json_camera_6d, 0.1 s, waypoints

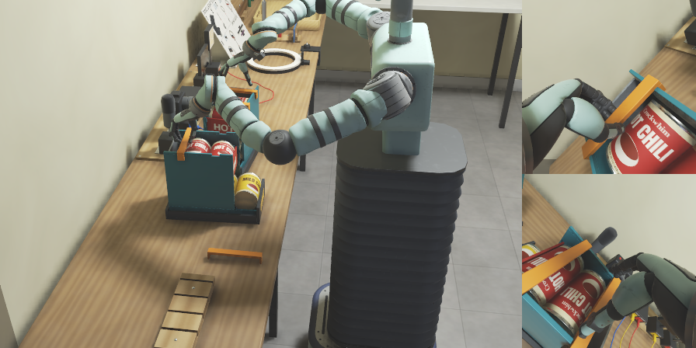R -85 -311 2204, 1 85 53, -99 -7 13, 81, tips 13 -10 103, 18 89 104, 3 90 105. L -227 -103 1935, -1 85 53, 99 9 -13, 16, tips 13 -24 104, 17 -53 105, 4 -52 105. Base. Camera 1177, -1 -85 -53
{"right": {"position": [-0.085, -0.311, 2.204], "rotation": [-0.151, 0.525, -0.838, -0.988, -0.072, 0.134], "gripper": 0.081, "thumb": [0.013, -0.010, 0.103], "index": [0.018, 0.089, 0.104], "middle": [0.003, 0.090, 0.105]}, "left": {"position": [-0.227, -0.103, 1.935], "rotation": [0.160, -0.519, 0.840, 0.987, 0.095, -0.130], "gripper": 0.016, "thumb": [0.013, -0.024, 0.104], "index": [0.017, -0.053, 0.105], "middle": [0.004, -0.052, 0.105]}, "base": [0.000, 0.000, 0.000]}

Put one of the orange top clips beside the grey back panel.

{"right": {"position": [-0.085, -0.311, 2.205], "rotation": [-0.151, 0.525, -0.837, -0.988, -0.073, 0.133], "gripper": 0.081, "thumb": [0.013, -0.010, 0.103], "index": [0.018, 0.089, 0.104], "middle": [0.003, 0.090, 0.105]}, "left": {"position": [-0.226, -0.103, 1.935], "rotation": [0.160, -0.519, 0.840, 0.987, 0.095, -0.130], "gripper": 0.002, "thumb": [0.013, -0.029, 0.103], "index": [0.017, -0.050, 0.104], "middle": [0.004, -0.049, 0.104]}, "base": [0.000, 0.000, 0.000]}
